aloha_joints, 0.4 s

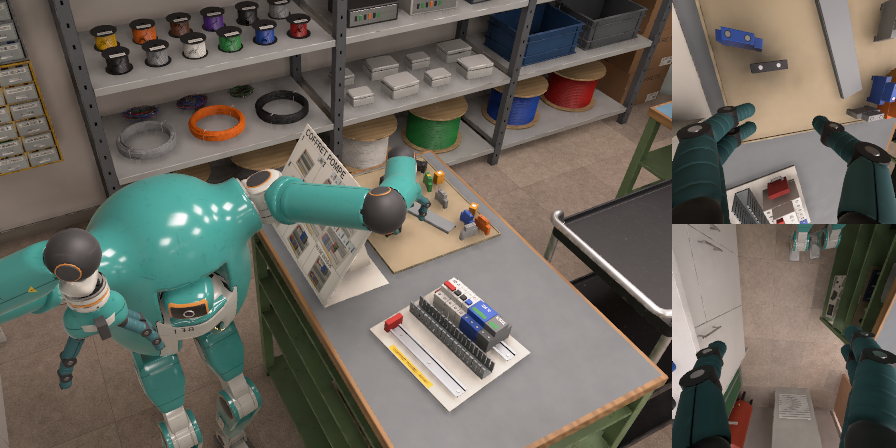R joints 140 78 -73 99 128 -116 -28, 377 -225 385, 0 0 -100, 0 100 0, 126, tips 0 -75 146, 12 74 147, -12 74 147. L joints 125 42 105 126 86 65 -66, 148 608 99, -1 22 -98, 25 95 21, 63, tips 0 41 145, 12 -40 147, -12 -39 147. Torso joints 440. Base. Camera 1054 -276 1215, -60 43 -67, 56 83 2
[2.175, 0.741, 1.835, 2.192, 1.506, 1.128, -1.158, 0.50, 0.000, 0.041, 0.145, 0.012, -0.040, 0.147, -0.012, -0.039, 0.147, 2.444, 1.356, -1.281, 1.723, 2.241, -2.020, -0.489, 1.00, 0.000, -0.075, 0.146, 0.012, 0.074, 0.147, -0.012, 0.074, 0.147, 0.440, 0.000, 0.000, 0.000]

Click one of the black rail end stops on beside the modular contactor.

[2.104, 0.804, 1.838, 2.211, 1.524, 1.097, -0.895, 0.50, 0.000, 0.040, 0.145, 0.012, -0.039, 0.147, -0.012, -0.039, 0.147, 2.444, 1.356, -1.281, 1.722, 2.241, -2.020, -0.490, 1.00, 0.000, -0.075, 0.146, 0.012, 0.074, 0.147, -0.012, 0.074, 0.147, 0.440, 0.000, 0.000, 0.000]
